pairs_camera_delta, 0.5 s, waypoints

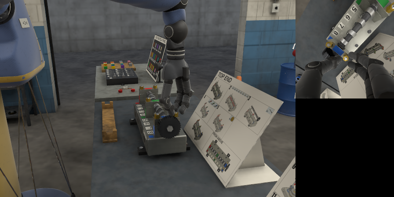R 95 36 928, 2 95 32, 69 -25 68, 17, tips 0 -20 176, 15 20 178, -15 20 178. Base. Camera 513, -2 -95 -31

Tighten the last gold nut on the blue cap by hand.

position x=+3 y=+0 z=+0 rotation rx=-1.2 ry=-52.0 rz=-17.8 grip=+1 thumb thumb_x=+0 thumb_y=-2 thumb_z=+0 index index_x=+0 index_y=+0 index_z=+0 middle middle_x=+0 middle_y=+0 middle_z=+0 | base forward=+0 left=+0 turn_left=+0.0
